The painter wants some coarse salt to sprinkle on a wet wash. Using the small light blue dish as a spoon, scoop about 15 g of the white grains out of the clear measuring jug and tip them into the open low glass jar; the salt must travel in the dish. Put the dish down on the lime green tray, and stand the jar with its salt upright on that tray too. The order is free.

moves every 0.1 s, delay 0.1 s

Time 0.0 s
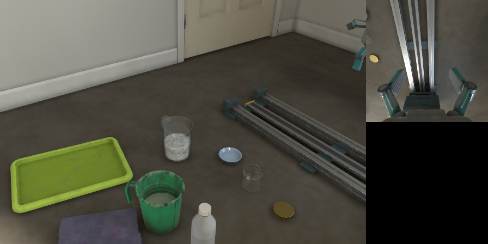C534 R662627524500600500582500557096e674567502

hold
B502500503
B509500511
B518500523
B527500534
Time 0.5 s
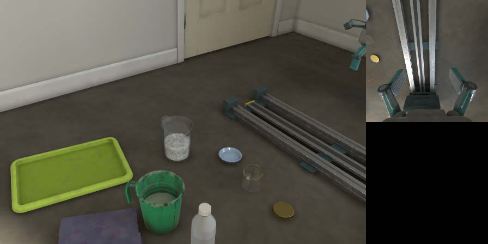C534 R655627524500600500580500560096e668567503

B535499545
B543498554
B550496563
B556492570
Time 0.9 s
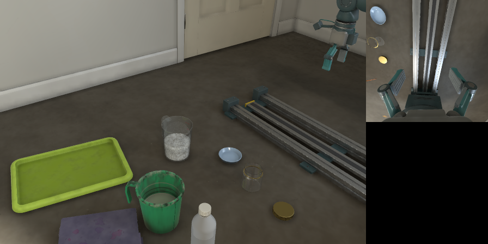C534 R624627523500600500570500571096e640567504

B560489575
B562485578
B563481580
B562478581
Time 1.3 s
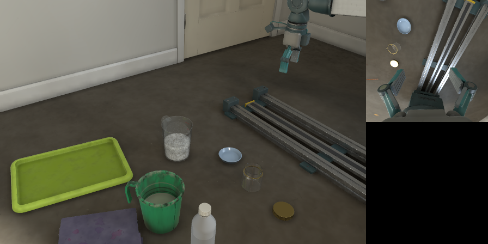C534 R583627518500600500552500585096e603567503

B560474580
B555472577
B550471571
B543472565
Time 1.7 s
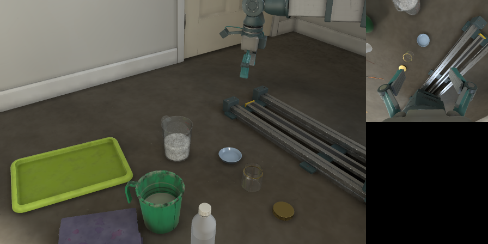C534 R549627508500600500532500595096e571567497

B536474557
B528477548
B521480538
B515486528
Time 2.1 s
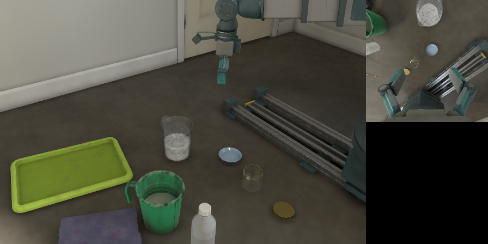C534 R531627498500600500517500598096e555567491

B509492516
hold
hold
hold
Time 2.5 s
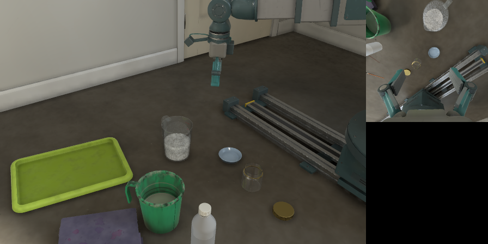C534 R528627496500600500515500599096e552567490

hold
hold
R504506504498500500460
R508514509496500501460
R515525516493500501460
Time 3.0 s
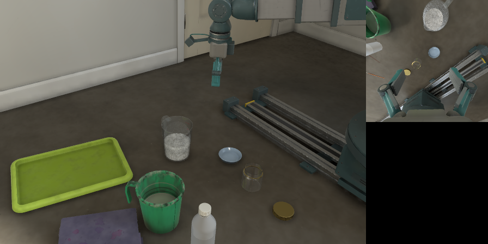C534 R529628497500600498515502599091e553569492

R520534521491499501460
R524541525488499502460
R527545528487499502460
R528548530486499502463
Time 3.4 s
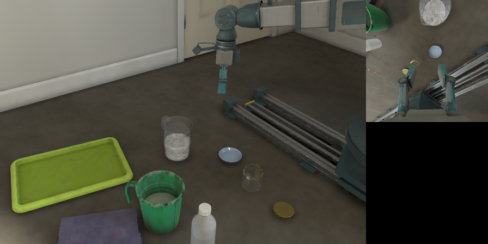C534 R537642506498599485514515598037e560580505

R529549530487499502500
R528548530487499502500
R527546528487499502500
R524541525488499502500
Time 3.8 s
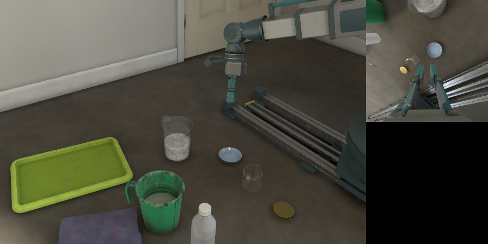C534 R546658516496595469512531594014e569596521

R521535522490500501500
R517528517493500501500
R513521513495500500500
R509515510496499500500
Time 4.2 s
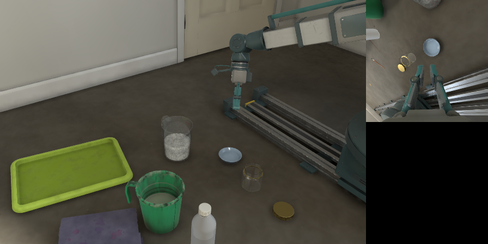C534 R553669523495591460511541591014e574607532

R507511507497500500500
R504507504
hold
hold
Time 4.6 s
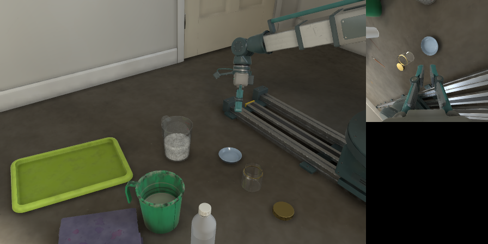C534 R554672524495590457511543590014e575610535

hold
R500502500
R500507500e500507501
R500515500e500515500
R500524500e500524501
R500530500e500530501
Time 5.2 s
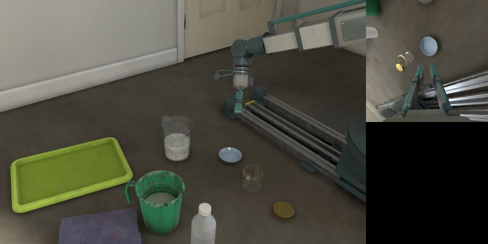C534 R554675524495590457511543590014e575615535

R500534500e500534501
R500534500e500534501
R500532500e500531501
R500529500e500529501
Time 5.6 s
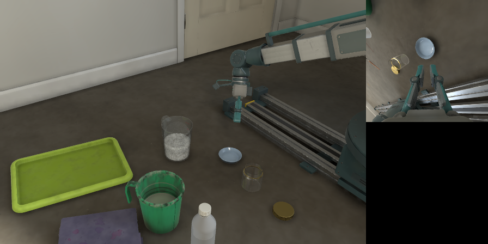C534 R554687524495590457511543590014e575626535

R500528500e500528501
R500527500e500527500
R500523500e500524500
R500516500e501517500
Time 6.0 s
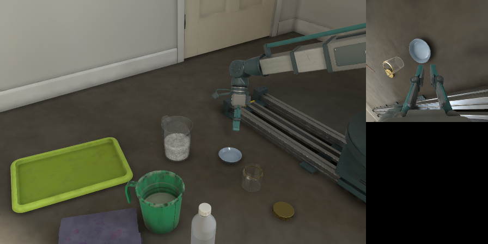C534 R554698524495590457511543590014e575636535

hold
hold
hold
R497508498
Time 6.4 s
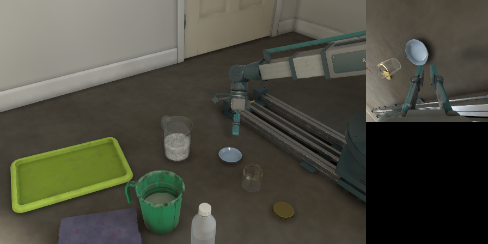C534 R554699524495590457511543590014e575638535

R495515496500499500500
R492523493
R491527491
R492526491
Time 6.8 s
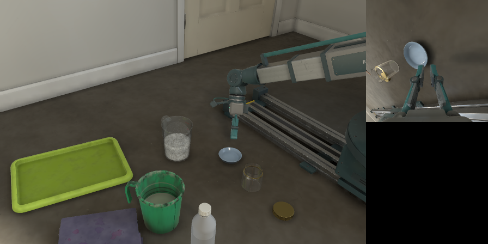C534 R552706522495590457510543590014e573643533

R494523492
R497520492
R498518492
R499514493
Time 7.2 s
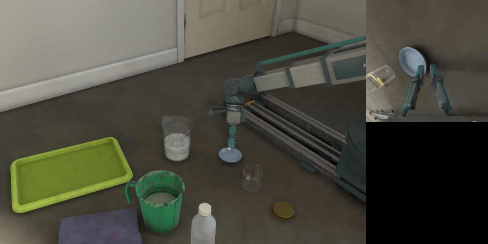C534 R550714519495590457510543590014e571650531

R500511495
R500506497
hold
R500504498499500500486
hold
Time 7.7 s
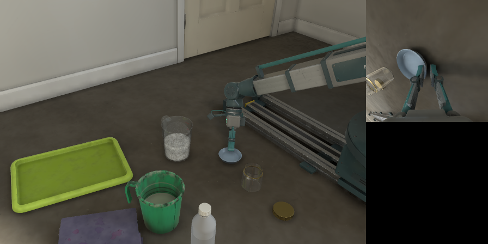C534 R550715519495590458510543590014e571651530

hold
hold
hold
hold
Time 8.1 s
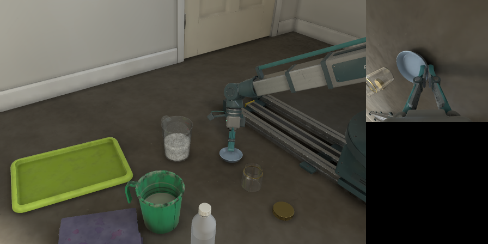C534 R550716518495590457510544589004e571652530

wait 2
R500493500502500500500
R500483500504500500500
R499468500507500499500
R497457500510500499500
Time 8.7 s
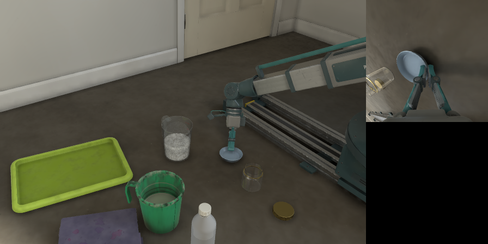C534 R550713518495591459510541591003e571647528

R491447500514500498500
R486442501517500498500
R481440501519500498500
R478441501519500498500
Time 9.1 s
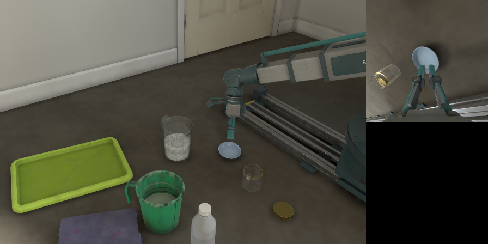C534 R547695518497597475511525596004e568627519

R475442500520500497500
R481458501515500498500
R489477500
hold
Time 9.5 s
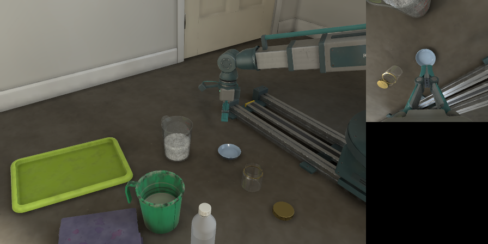C534 R540677518500600496511504599000e562613510

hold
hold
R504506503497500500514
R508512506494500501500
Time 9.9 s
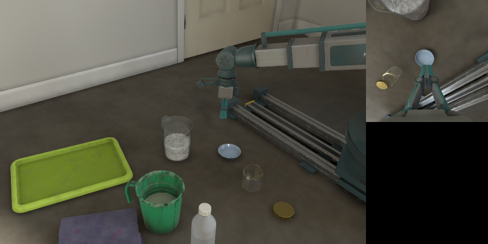C534 R540676518500600496511504599000e562613511

R513522511489500501500
R517529515486500502500
R521535518483500502500
R523537519482501503500
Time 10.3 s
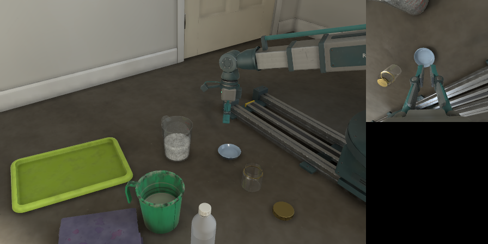C534 R545685523498598481511519598014e567622522

R521535518483501502500
R518531515485500502500
R514524512489500501500
R512519509491500501500
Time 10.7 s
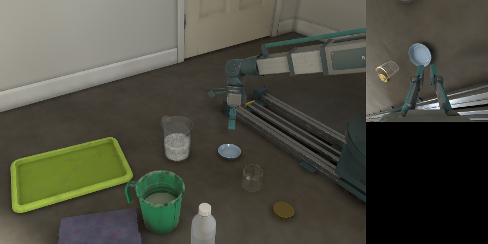C534 R552697529495592462511538592014e573634536

R508513507494500501500
R506510505495500501500
hold
hold
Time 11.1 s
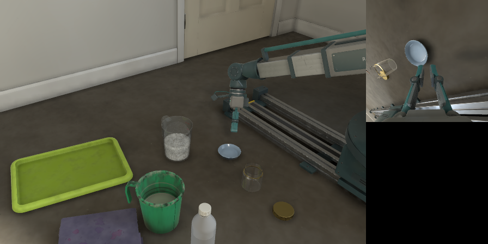C534 R554700531494590457511543589014e575639541

hold
R498506498
R496513495
R494520492
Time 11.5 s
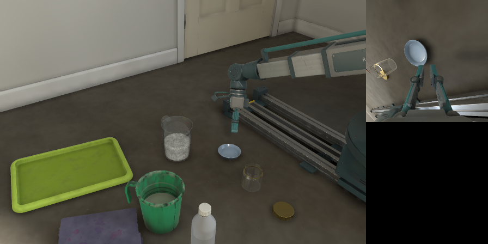C534 R554702530494590457511543589014e574640540

R493524490
R494523490
R495521491
R497518492
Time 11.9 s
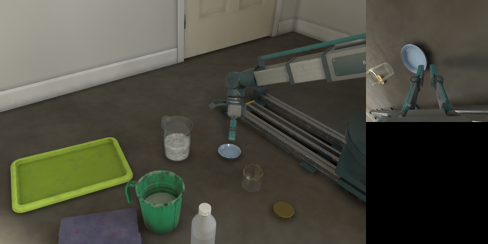C534 R551711526494590457511543589014e572647538

R499516493
R499513494
R499510495
hold
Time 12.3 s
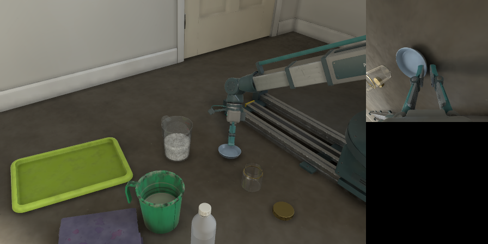C534 R551715524495590457511543589014e572651536

hold
R500502500500500500486
hold
hold
hold
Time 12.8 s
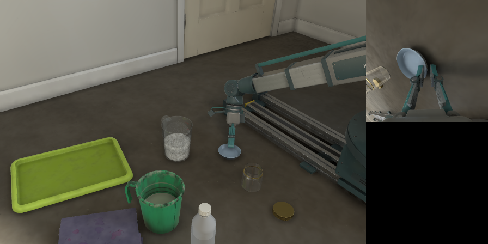C534 R551715524495590457511543590005e572652536

R501500500
hold
hold
hold
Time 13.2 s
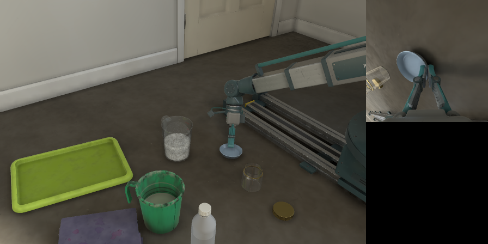C534 R551716524495590457511543590004e572652536

R500492500502500499500
R500482500504500499500
R498467499507500499500
R496456499510500499500
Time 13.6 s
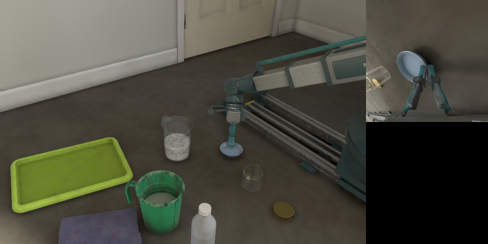C534 R551709524495592462511538592004e572647533

R491447499513500498500
R486442499516500498500
R481440499518500498500
R477440498520500498500
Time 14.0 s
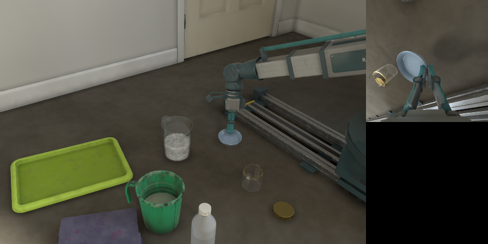C534 R547691524498597478512522597004e568627524

R474441498521500498500
R471443497521500497500
R466448497521500497500
R460455496522500497500
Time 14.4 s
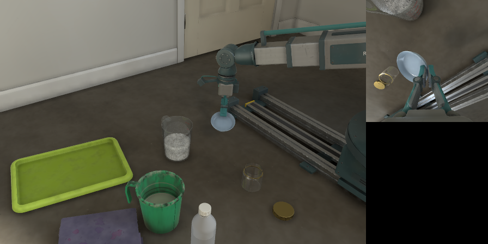C534 R537671523501600503512497599004e559609511

R452465496522500497500
R446474496522500498500
R441484496520500498500
R441491496519500498500
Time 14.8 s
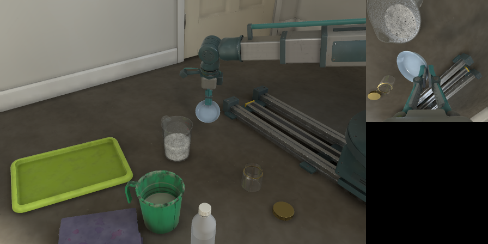C534 R520661521503596528511471595004e542603498

R446496496516500498500
R453499496514500498500
R463499496511500499500
R472500497508500499500
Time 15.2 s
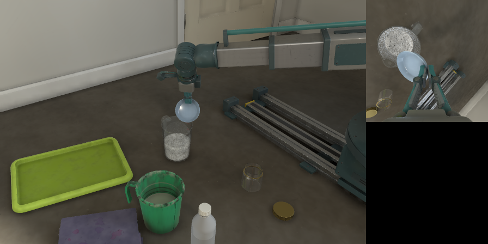C534 R503660520506589545511455589004e524605489

R480500498506500500500
R486500499504500500500
hold
hold
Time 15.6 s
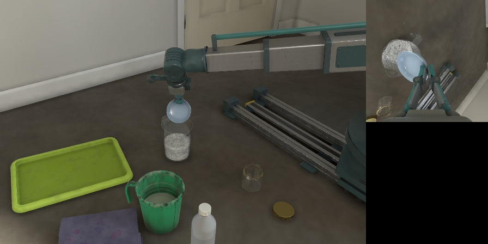C534 R497660519506586550511450586004e518607487

R499500500
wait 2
R500508500502500499500
R500517500505500498500
R499530499508500498500
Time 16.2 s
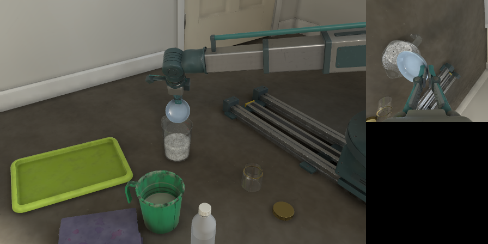C534 R497661519506586551511449585004e517609486

R498539499510500498500
R498543499510501498500
R498541500510501498500
R499534500507501498500
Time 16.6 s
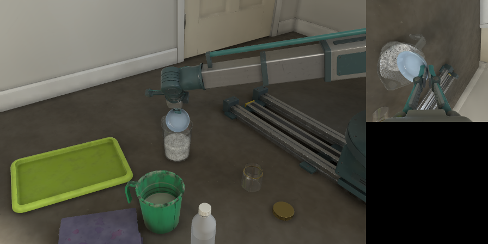C534 R496674519509579560510439579004e515625481

R499528500505500499500
R500524500
R500522500501500500500
R500520499
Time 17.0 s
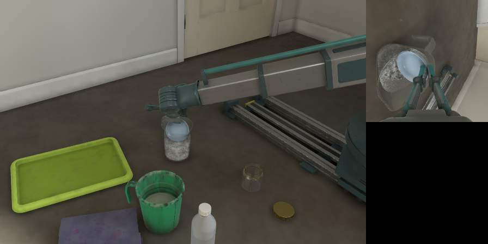C534 R496684519510575565509434575004e514634479

R500517496
R499511490
R498506486
R498503485497500500500
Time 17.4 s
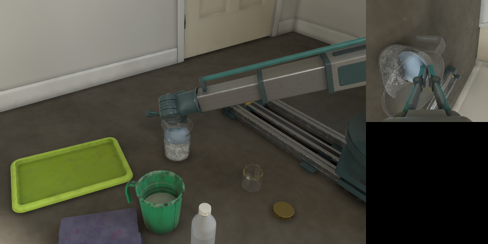C534 R496689517510575565509434575004e514638477

R498502488493500500500
R500503496487500501500
R501504503482500502500
R501504508479500503500
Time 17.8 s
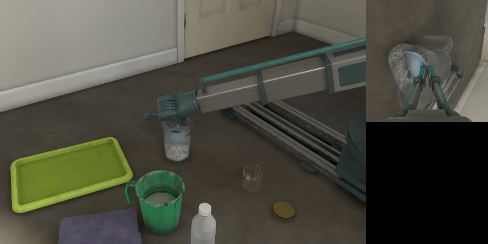C534 R496690514510581558509441580004e514636480

R501502510478500503500
R501499510477500503500
R501495510477500504500
R501487509479500504500
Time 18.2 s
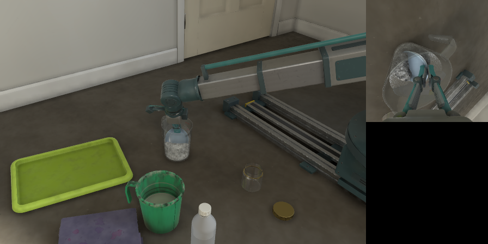C534 R496691517507593535511464593004e516630495

R501480508482500503500
R501470505487500502500
R500463504491500501500
R500458502493500501500
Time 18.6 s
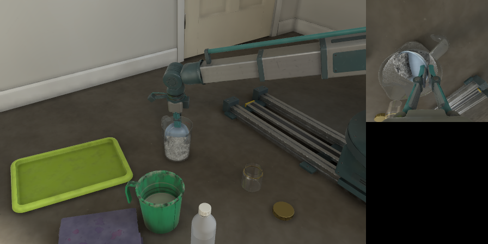C534 R496684520504599515512484598004e517620505

R500459502494500500500
R501465502495500500500
R500472501
R500480500498500501500
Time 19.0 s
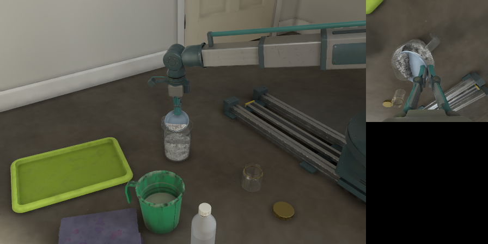C534 R496670521504600509512491599004e518608508

R500486500498500501500
R500492500
hold
hold
